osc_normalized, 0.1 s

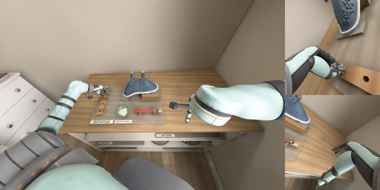R 404 -20 228, 0 0 -100, 100 0 0, 81, tips 13 -10 103, 18 89 104, 3 90 105. L 422 558 50, 9 2 -100, -98 15 -9, 12, tips 13 -25 104, 18 -49 105, 3 -50 105. Base. Head 27 42. Camera 134 40 582, 57 34 -75, 45 -89 -6

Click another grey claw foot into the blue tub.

[0.000, 0.000, 0.000, 0.000, 0.000, 0.000, -1.00, 0.000, 0.000, 0.000, 0.000, 0.000, 0.000, 0.000, 0.000, 0.000, 0.000, 0.000, 0.000, 0.000, 0.000, 0.000, 1.00, 0.000, -0.008, -0.002, 0.000, 0.000, 0.000, 0.006, 0.006, 0.002, 0.000, 0.000, 0.000, 0.000, 0.000]
